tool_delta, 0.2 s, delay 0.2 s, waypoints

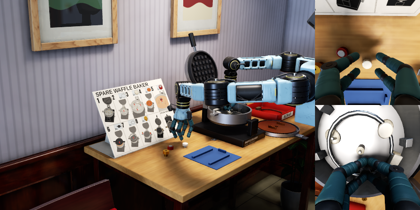R 365 532 1806, 0 100 1, -92 0 40, 0, tips 18 -6 130, 19 7 130, -19 6 130, -19 -8 130. L 120 611 1610, 0 100 0, 71 0 70, 31, tips 19 24 131, 19 -23 131, -19 -23 131, -19 24 131. Base. Camera 664, 0 28 96, 100 -1 0

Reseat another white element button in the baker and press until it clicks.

R553534488500501500500t500503499i500497498m500496499r500504499 L498499533500500500502t500501500i500498500m500499500r500501500 B500500500
